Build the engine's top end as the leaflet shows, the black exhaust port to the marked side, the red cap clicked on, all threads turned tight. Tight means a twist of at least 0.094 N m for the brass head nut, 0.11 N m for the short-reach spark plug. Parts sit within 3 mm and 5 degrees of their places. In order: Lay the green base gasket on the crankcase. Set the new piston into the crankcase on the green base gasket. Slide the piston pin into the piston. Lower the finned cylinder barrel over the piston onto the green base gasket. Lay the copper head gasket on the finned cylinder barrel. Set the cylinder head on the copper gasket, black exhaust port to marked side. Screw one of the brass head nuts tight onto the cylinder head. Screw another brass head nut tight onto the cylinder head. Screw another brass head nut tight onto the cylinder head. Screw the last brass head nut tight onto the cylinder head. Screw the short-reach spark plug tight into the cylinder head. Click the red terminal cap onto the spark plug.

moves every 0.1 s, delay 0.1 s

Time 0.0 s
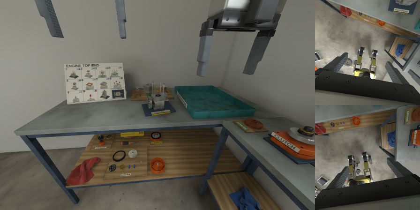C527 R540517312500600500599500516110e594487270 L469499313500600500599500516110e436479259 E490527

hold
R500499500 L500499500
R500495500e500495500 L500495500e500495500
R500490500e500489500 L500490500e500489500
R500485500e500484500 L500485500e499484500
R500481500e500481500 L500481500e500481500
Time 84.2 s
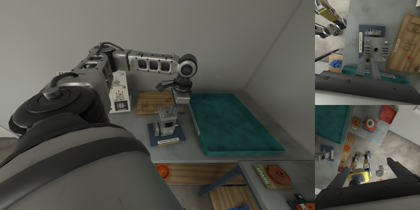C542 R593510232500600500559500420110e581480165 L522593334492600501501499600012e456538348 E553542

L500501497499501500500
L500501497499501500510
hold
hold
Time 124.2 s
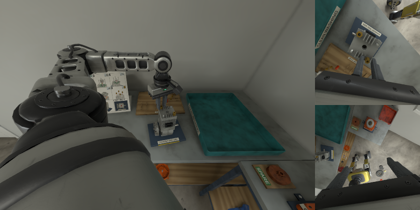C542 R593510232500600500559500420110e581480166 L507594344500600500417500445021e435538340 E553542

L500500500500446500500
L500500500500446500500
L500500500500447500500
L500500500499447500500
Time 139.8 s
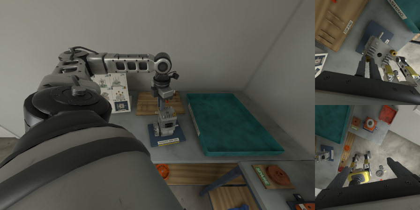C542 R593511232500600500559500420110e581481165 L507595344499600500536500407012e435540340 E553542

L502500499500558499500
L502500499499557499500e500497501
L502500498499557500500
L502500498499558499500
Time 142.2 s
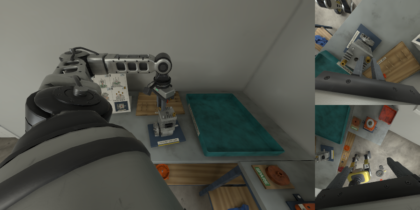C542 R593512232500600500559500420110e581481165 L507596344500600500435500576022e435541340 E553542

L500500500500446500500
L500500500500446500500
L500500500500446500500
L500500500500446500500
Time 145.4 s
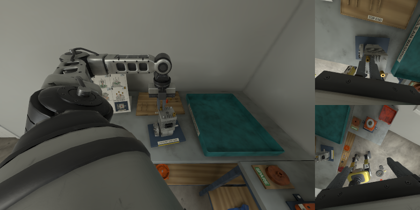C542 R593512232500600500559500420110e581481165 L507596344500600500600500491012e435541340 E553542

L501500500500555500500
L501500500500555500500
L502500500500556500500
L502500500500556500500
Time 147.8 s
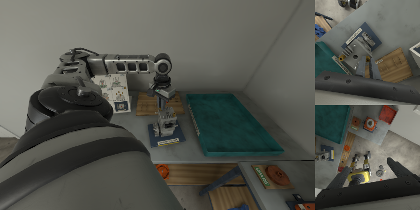C542 R593512232500600500559500420110e581481165 L507596344500600501433500574012e435541340 E553542

L500500498499521500500
hold
L501500499500502500500
hold
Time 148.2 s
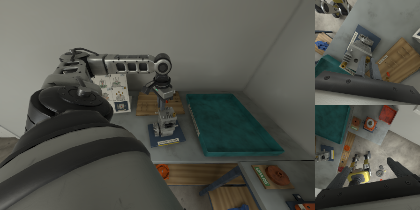C542 R593512232500600500559500420110e581481165 L507596344500600500453500588013e435541340 E553542

L501500499500500500510
L501500499500500500508
L500498500
L500490502502496499500
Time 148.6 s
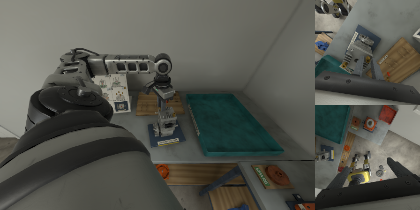C542 R593512232500600500559500420110e581481165 L507596344500600500453500588021e435541340 E553542

L502484507504491499504
L508492524507484499500
L514505543509478497500
L516515551508479497500e517508508
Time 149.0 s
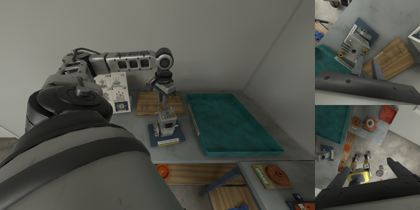C542 R593512232500600500559500420110e581481165 L511593355502599510434494575025e438543342 E553542

L515519550506484497500
L516520549506487497500
L515523549506488497500
L515523549506487497500
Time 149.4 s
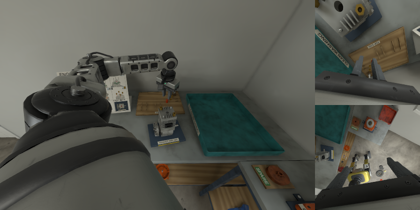C542 R593511232500600500559500420110e581481165 L518601376503598519419491558025e447547345 E553542

L515523549506486496500
L515524548506486495500
L515526547507487495500
L515528546507486495500
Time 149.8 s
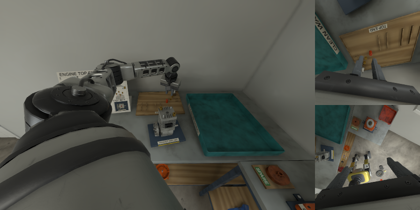C542 R593511232500600500559500420110e581481165 L525612397504596527408493539025e460554347 E553542

L514530545507485494500
L512531539507485494500
L509531531507486494500
L506526519505491496500
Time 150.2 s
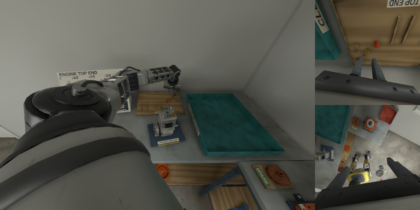C542 R593511232500600500559500420110e581481165 L530624412505593536402498520025e472559346 E553542

L503520509
L501511503
hold
hold
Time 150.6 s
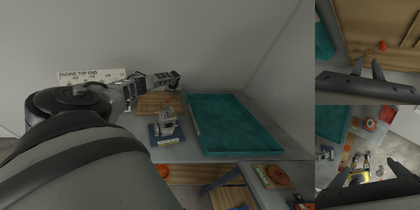C542 R593511232500600500559500420110e581481165 L531631416505592539401500514025e480563344 E553542

hold
hold
L499509502
L498518503500499500500
L499518502
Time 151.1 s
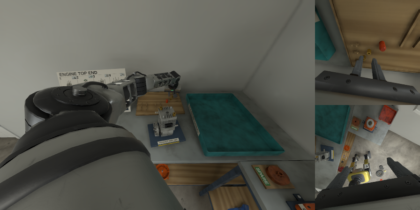C542 R593511232500600500559500420110e581481165 L531633417505592539401500514025e482565343 E553542

L500513501
L500507500
hold
hold
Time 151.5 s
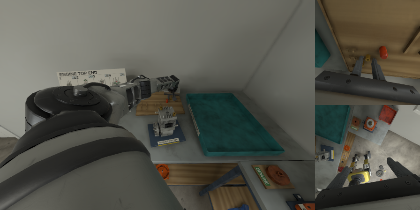C542 R593512232500600500559500420110e581481165 L531638417505592539401500514025e485566342 E553542

L499500500500500500482
hold
L500500500
hold
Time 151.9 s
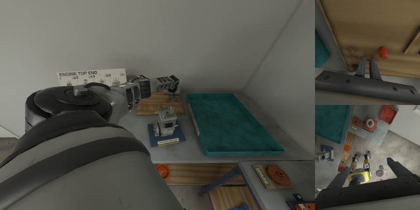C542 R593512232500600500559500420110e581481165 L530638417505592539401500514012e484566342 E553542

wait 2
L500487500499496499500
L500474498497489498500
L497461490493476497500
L496454481491464496500
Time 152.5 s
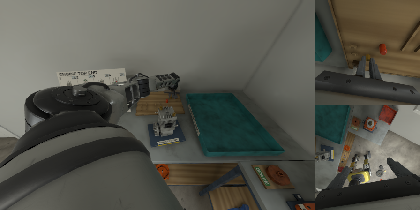C542 R593511232500600500559500420110e581481165 L530633416504593537400502506012e483564343 E553542

L495454472491460497500
L494458464492461499500
L493464457494463501500e485488504
L492468453495466502500
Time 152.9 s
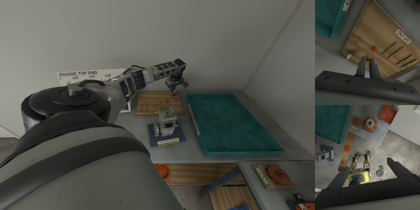C542 R593512232500600500559500420110e581481165 L528613405491597524413504452012e478557346 E553542

L492472450496469502500
L492476448497471502500
L493479447498473503500e487494501
L493479447499475504500e489485503
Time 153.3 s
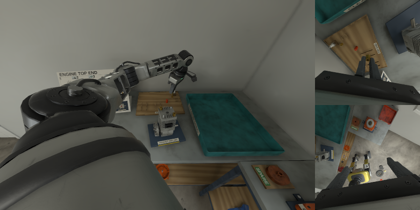C542 R593512232500600500559500420110e581481165 L525600384480597512445499417012e470555347 E553542

L493480446499475505500e492483503
L492482446499474506500e495482503
L493486450500470507500e499480503
L493491456502467508500e503478503
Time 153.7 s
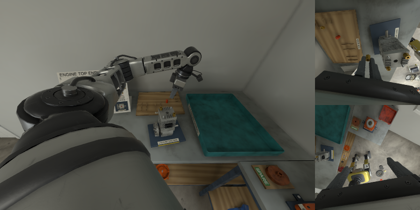C542 R593512232500600500559500420110e581481165 L521592360471596503480497402012e467548348 E553542

L495498470502474507500e505483502
L498503484501484505500e504491501
L500503493500492502500
hold
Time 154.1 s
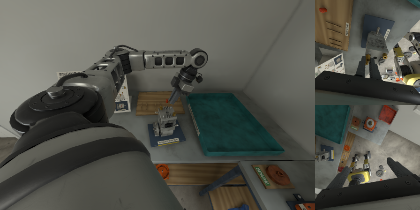C542 R593511232500600500559500420110e581481165 L519589347462592494518500402012e468541349 E553542

L500500500
hold
hold
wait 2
L499504500
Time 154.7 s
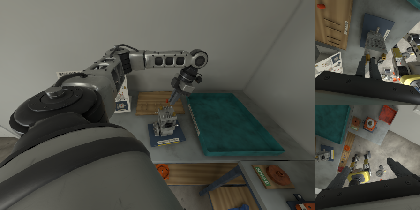C542 R593511232500600500559500420110e581481165 L519590347462592493520500402012e468541349 E553542

L499508500e499498500
L499508500e500497500
L500507500e499498500
L500507500
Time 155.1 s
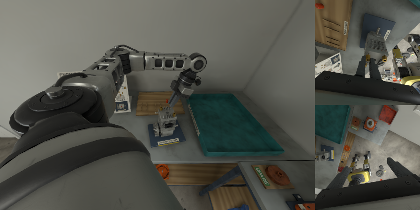C542 R593512232500600500559500420110e581481165 L519593347462592493520500402012e467541349 E553542

L500506500
hold
hold
L499502500499511500500e502492501
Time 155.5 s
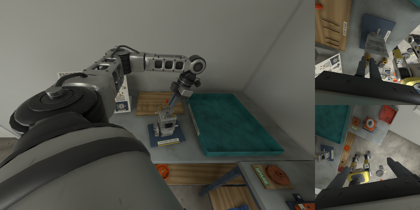C542 R593512232500600500559500420110e581481165 L519595347462592493520500402012e467541349 E553542

L499502501500522500500
L499502501500526500500
L499502501500526501500
L499502501500527501500
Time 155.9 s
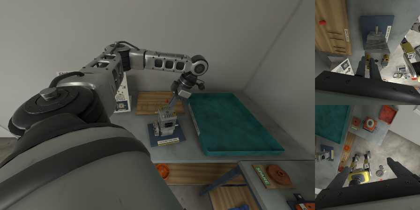C542 R593511232500600500559500420110e581481166 L519594347462592505489500401012e468538349 E553542

L499502501499527500500
L499502501499526500500
L499502501500524500500e494495500
L499502501500515501500
